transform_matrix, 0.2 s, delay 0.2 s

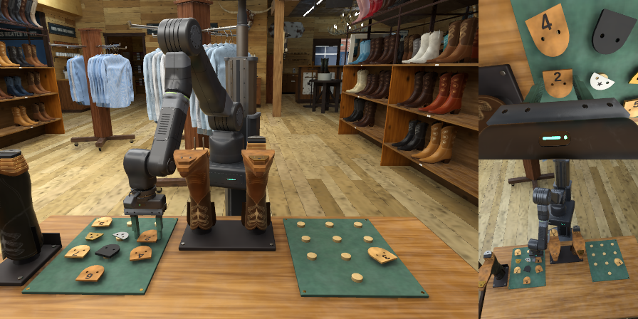R 540 -80 730, -1 0 -100, 26 -97 0, 57. Base. Camera 1266 435 1209, -92 -29 -28, -30 95 -1
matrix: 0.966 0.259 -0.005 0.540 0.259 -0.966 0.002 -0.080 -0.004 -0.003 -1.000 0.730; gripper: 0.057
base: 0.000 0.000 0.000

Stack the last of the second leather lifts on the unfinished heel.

matrix: 0.966 0.259 -0.005 0.540 0.259 -0.966 0.002 -0.081 -0.005 -0.003 -1.000 0.742; gripper: 0.046
